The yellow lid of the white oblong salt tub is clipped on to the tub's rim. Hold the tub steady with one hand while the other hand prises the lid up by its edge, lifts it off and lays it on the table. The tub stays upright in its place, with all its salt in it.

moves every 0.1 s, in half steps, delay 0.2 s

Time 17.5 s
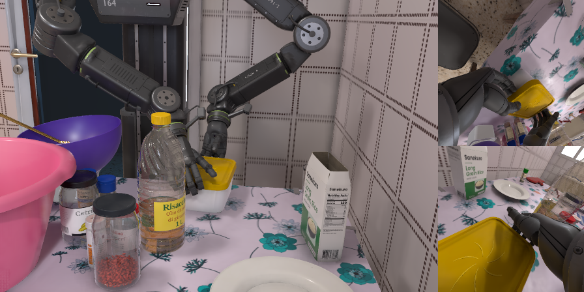C517 R494587461536593505514500401000t554580567i520568588m505570593r489566588l473558576e410509494 L502580497483506402498400494022t513478604i520444605m505443605r492466556l482468550e562507534

L496478497506500499500
hold
L498494502
hold
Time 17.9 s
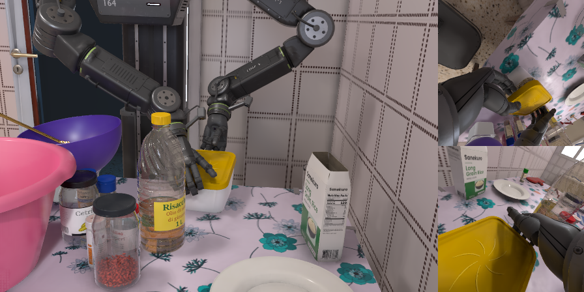C517 R494587460536593505514500401000t554580567i519567588m505570593r489566588l473558576e410509494 L502576496483510402498401490022t513478604i520444605m505443605r492466556l482468550e564503534

hold
hold
L497494495502500498500
L497488487506500499500m500501499
L494486480509500498500m500501500
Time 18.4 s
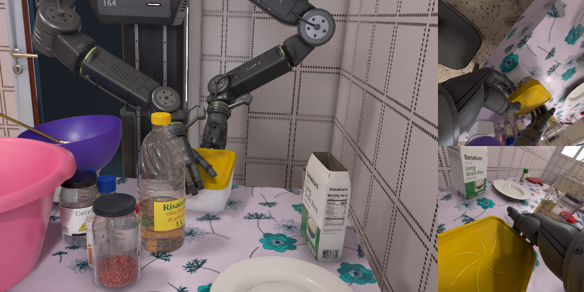C517 R494587460536593505514500401000t554580567i519567588m505570593r489566588l473558576e410509494 L502576496483511402498401490022t513478604i520444605m505443605r492466556l482468550e564503534

L495488476509500498500t500499500i500501500m500501500
Ri500500499 L492492478t500496500m500502500r500500499l500500499
L494496478506500499500t500499500m500502500
L495500487t500496500i500504500m500504500
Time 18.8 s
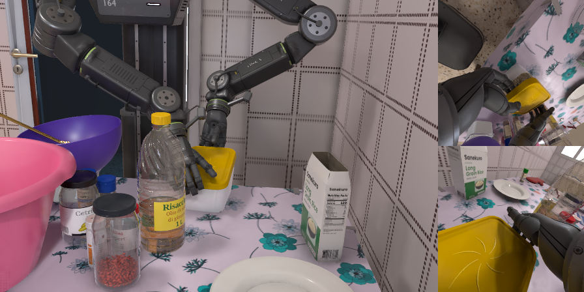C517 R494587460536593505514500401000t554580567i519567588m505570593r489566588l473558576e410509494 L501574493483515403497401485021t513477604i520444605m505444605r492466556l482468550e565502532

L497504493t500497499i500502499m500502499
Ri500500501 Lt499500500i500501500m500502500l500500501
R498496502 L498506502t500497500i500504500m500505500r500500501
R496490497 Lt500498501i500502501m500504501
